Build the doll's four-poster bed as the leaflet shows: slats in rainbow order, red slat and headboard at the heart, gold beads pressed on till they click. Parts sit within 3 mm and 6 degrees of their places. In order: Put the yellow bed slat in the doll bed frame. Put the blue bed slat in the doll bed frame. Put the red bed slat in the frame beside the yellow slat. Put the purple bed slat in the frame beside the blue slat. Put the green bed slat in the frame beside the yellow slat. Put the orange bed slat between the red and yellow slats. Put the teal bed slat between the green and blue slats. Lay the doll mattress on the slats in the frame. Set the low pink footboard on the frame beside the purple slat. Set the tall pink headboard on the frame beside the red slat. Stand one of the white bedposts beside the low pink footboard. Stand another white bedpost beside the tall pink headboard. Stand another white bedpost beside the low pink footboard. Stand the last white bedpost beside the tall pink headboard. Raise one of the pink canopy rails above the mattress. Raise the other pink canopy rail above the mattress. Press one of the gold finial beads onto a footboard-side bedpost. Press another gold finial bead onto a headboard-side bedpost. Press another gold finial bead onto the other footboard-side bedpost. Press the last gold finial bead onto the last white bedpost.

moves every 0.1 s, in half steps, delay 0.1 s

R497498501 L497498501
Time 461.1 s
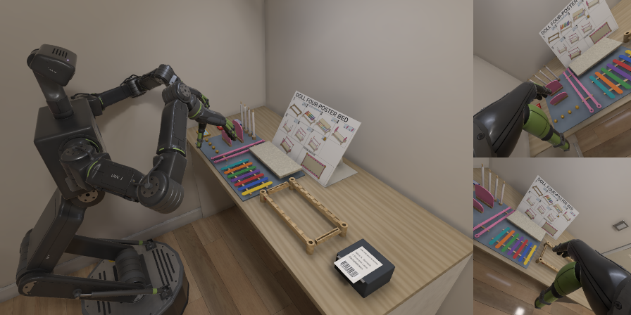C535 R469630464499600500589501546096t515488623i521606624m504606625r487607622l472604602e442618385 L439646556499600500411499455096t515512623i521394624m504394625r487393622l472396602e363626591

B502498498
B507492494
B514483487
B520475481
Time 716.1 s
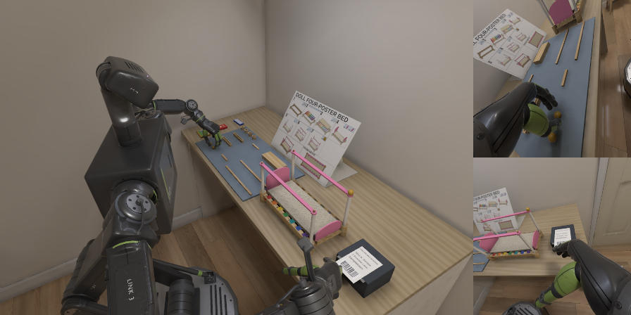C535 R530664363466565568594518530096t515488623i521606624m504606625r487607622l472604602e454631293 L452701570504600497407505537024t515473624i523434625m506434625r490460566l479461560e372632542

hold
L501500498
hold
Lt500495500i500505500m500505500
hold
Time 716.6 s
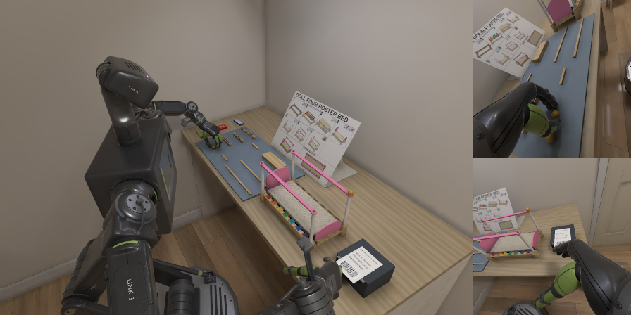C535 R530664363466565568594518530096t515488623i521606624m504606625r487607622l472604602e454631293 L452703570504600498407505537024t515473624i523434625m506434625r490460566l479461560e372632542

Li500506500m500505500
Lt500496500i500506500m500505500
Lt500496500i500506500m500505500
Lt500496500i500506500m500505500
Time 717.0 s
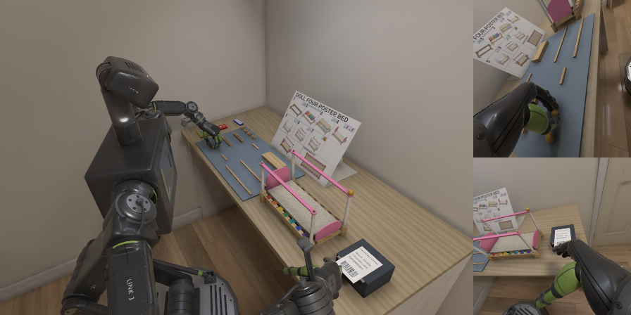C535 R530664363466565568594518530096t515488623i521606624m504606625r487607622l472604602e454631293 L452703570504600498407505537012t515468624i523440626m506439625r490460566l479461560e372632542

Lt499501500i500506500m500500499
Lt500497499i500502499m500502499
Lt500495499m500502499r500500499l500499499
Lm500503500r500500498l500499498
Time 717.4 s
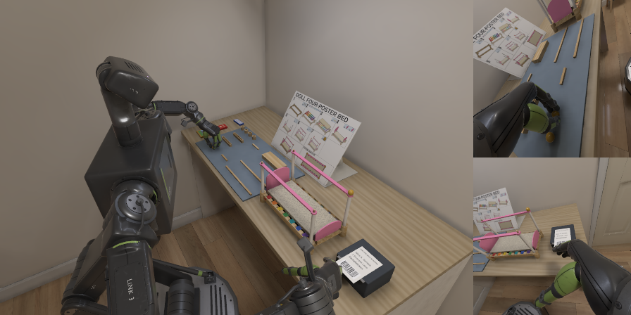C535 R530664363466565568594518530096t515488623i521606624m504606625r487607622l472604602e454631293 L452703570504600498407505537009t515468625i524446626m507441625r490460566l479461560e372632542

Lr500500497
Li500501500l501500498
hold
hold
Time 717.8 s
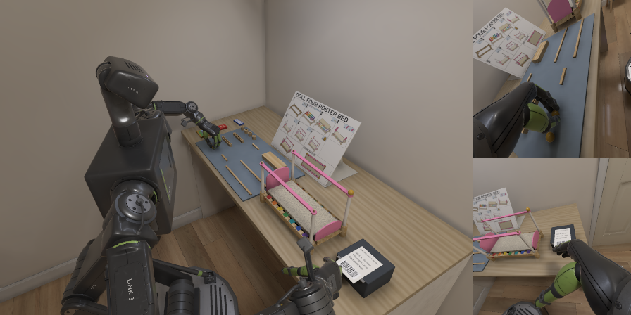C535 R530664363466565568594518530096t515488623i521606624m504606625r487607622l472604602e454631293 L452703570504600498407505537007t515466625i524445625m507442626r490460563l479461557e372632542

L503478499
L508456493
L531452471500506500500t500496499i500502500m500503499
L553456451500510500500t500497499
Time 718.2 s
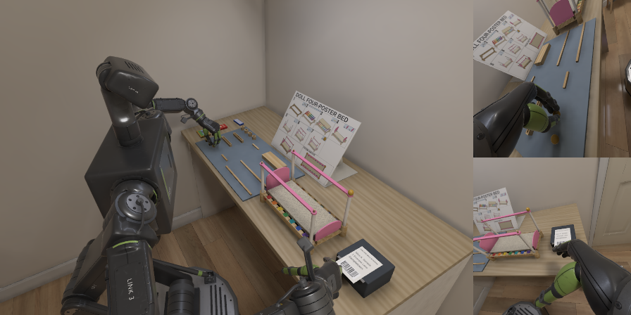C535 R530664363466565568594518530096t515488623i521606624m504606625r487607622l472604602e454631293 L453697569504600498407505537005t515465625i524446625m507442626r490460563l479461557e371631541

L569460439500512500500
L573460435500514500500
L574460433500516500500
L574460433498514499500
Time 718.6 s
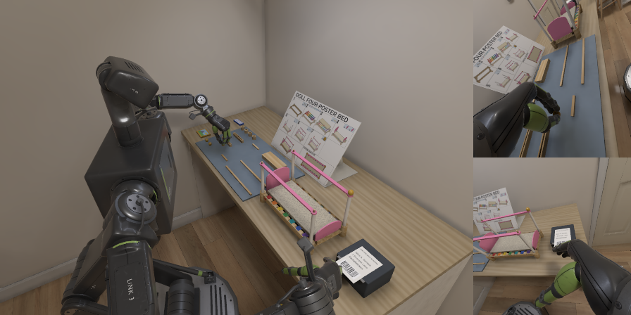C535 R530664363466565568594518530096t515488623i521606624m504606625r487607622l472604602e454631293 L468688555504600498412504547005t516464624i524447626m507443626r490460563l479461557e377627545

L574460433498514499500e552494526
L573460432500514500500e561496526
L573460432500514500500
L574460433500514500500
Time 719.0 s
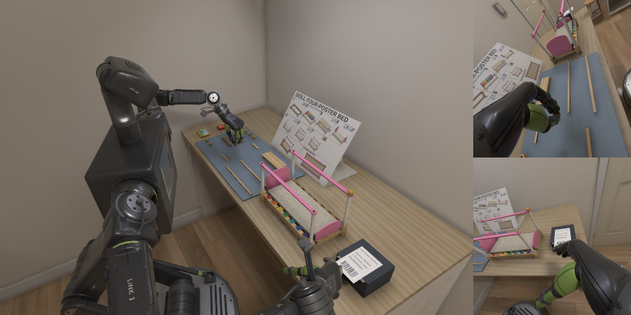C535 R530664363466565568594518530096t515488623i521606624m504606625r487607622l472604602e454631293 L484680540503600498417504556005t516465624i524447626m507443626r490460563l479461557e389625551

L574458433501514498500
L573460432501514498500
L573460432498514499500
L572460434498514499500
